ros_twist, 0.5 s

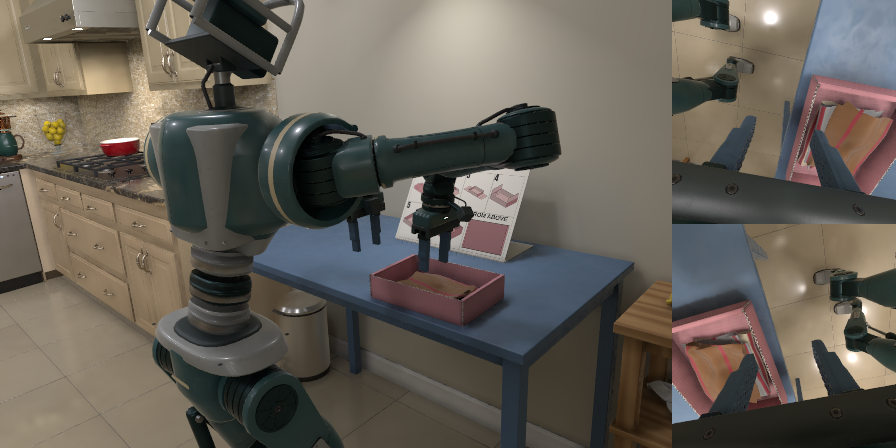R 395 -178 969, 0 8 -100, -100 0 0, 60. L 393 24 972, -1 -9 -100, 100 0 -1, 60. Base. Camera -474 -831 1374, 64 71 -28, 73 -68 -7

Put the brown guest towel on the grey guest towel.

right_twist: {linear: {x: 0.000, y: 0.000, z: 0.000}, angular: {x: 0.00, y: 0.00, z: 0.00}}
right_gripper: {position: 0.060}
left_twist: {linear: {x: 0.000, y: 0.000, z: 0.000}, angular: {x: 0.00, y: 0.00, z: 0.00}}
left_gripper: {position: 0.060}
cmd_vel: {linear: {x: -0.118, y: -0.008}, angular: {z: 0.000}}
